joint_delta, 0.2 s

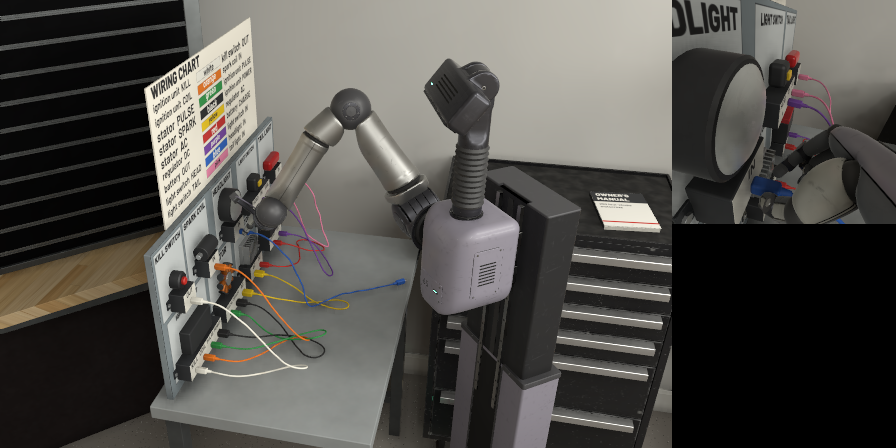R joints 159 21 -16 120 91 62 16, 395 -452 242, 46 -48 -75, -73 -68 0, 9, tips 10 25 103, 12 55 106, 6 37 53, -9 36 48. Torso joints 789. Base. Camera 809 1054 1122, -35 -80 -49, -91 40 -1

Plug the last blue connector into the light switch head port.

R553469518526588562489509t502494501i500505500m500499506r500498506 B500500500
